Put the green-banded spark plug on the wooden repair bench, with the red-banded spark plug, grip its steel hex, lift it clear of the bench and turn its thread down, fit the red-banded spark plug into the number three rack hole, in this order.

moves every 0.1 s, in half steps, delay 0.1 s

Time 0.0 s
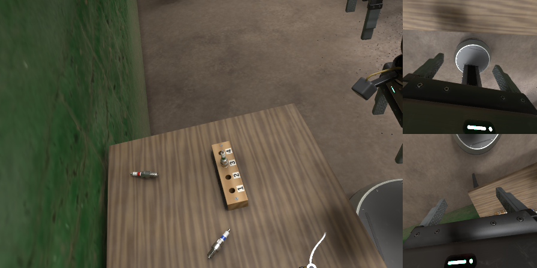C548 R574612424500600500499500400110e577536487 L570628353500600500500500600110e565545293

hold
B502500504
B506500515
B511500530
L497502497 B517501545
R496500494 B522501556
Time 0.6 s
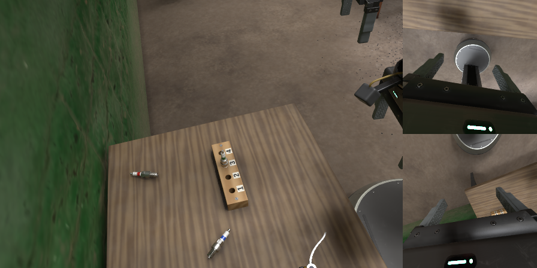C548 R569612420500600500505500400110e571536483 L569628348500600500495500600110e567545289

B526502566
L500500496 B528502572
B530502576
R501500498 B530502576
B529502574
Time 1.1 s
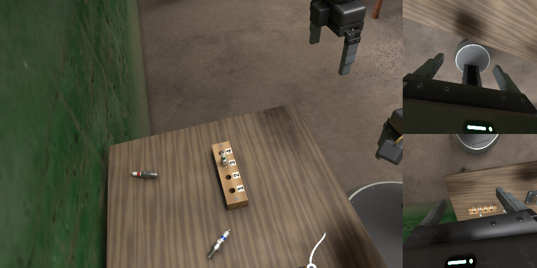C548 R549612394500600500529500404110e537536457 L567628324500600500470500595110e579545268

B526502567
B523501557
R503498503 B518501546
L500498504 B513501532
B507500518
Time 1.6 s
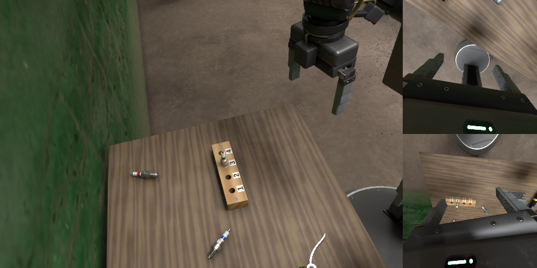C548 R537612368500600500549500413110e511536426 L569628304500600500451500587110e594545250

R502500505
L500500504
hold
hold
hold
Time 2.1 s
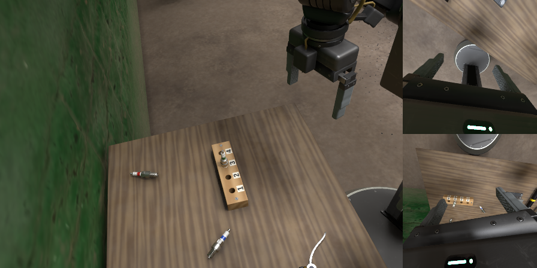C548 R537612366500600500550500414110e508536422 L570628303500600500449500586110e596545249

R480506502497518492500e497504533
R458512509491536485500e493510569
R433522516485554474500e485534600
R421528519482564469500e474562610
R415538522482568465500e468588610
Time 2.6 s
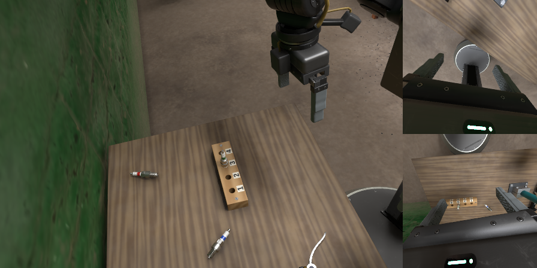C548 R528615368510599492528490404110e507538431 L570628303500600500449500586110e596545249

R417542522483568463500e473596608
R423548525484566461500e483596603
R424554527484564461460
R428558529484560459460
R427562531484558459460
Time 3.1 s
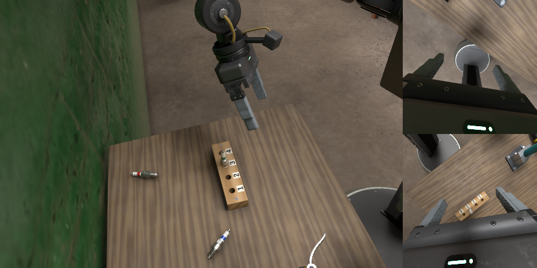C548 R509626374530590468469478407104e502559456 L570628303500600500449500586110e596545249

R429566531485554457460
R432568533485550457468
R434572534485546457500
R438574535483544456500
R441574534481536457500
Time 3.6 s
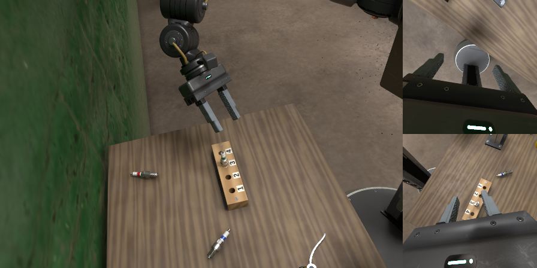C548 R493642381541571443428487432050e504580471 L570628303500600500449500586110e596545249

R448570531479530461500
R460556523482520471500
R475538514487512479500
R488518504491504490500
hold
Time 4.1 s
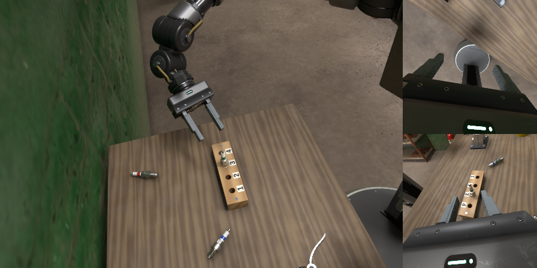C548 R483655387545551427415500447050e505593474 L570628303500600500449500586110e596545249

hold
hold
hold
R509514489501500498492
R517530475
R525542460
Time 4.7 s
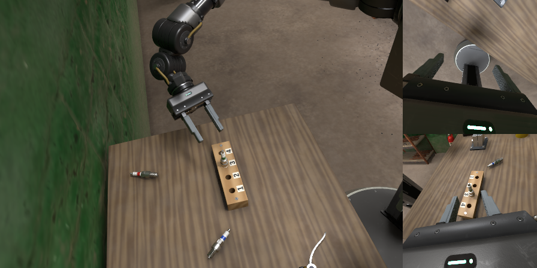C548 R483656386545550426415499447050e505594474 L570628303500600500449500586110e596545249

R526544459500502500500
R524538462
R521532470
R514520476
R511516483
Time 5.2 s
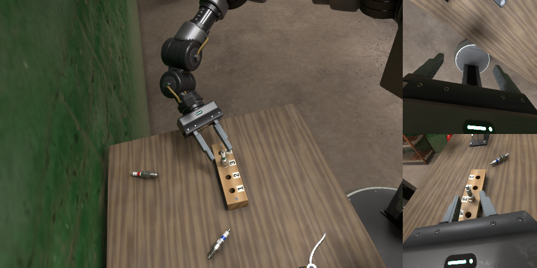C548 R489666378545550426415500448042e503600470 L570628303500600500449500586110e596545249

hold
hold
hold
R500500500502500501460
R500500500502500501460
R500500500500500500460
